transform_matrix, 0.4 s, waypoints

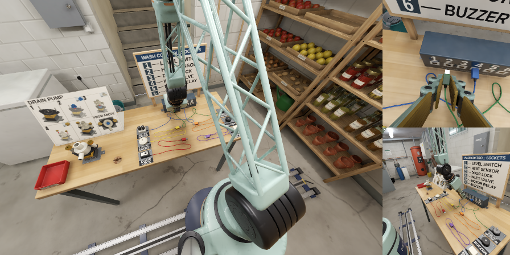R 707 106 65, 49 0 -87, 0 -100 0, 17. Camera 50 188 745, 56 -18 -81, -30 -95 0
matrix: 0.869 0.004 0.494 0.707 0.004 -1.000 0.002 0.106 0.494 0.001 -0.869 0.065; gripper: 0.017

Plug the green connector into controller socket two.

matrix: 0.871 0.008 0.491 0.717 0.007 -1.000 0.004 0.106 0.491 0.000 -0.871 0.066; gripper: 0.000
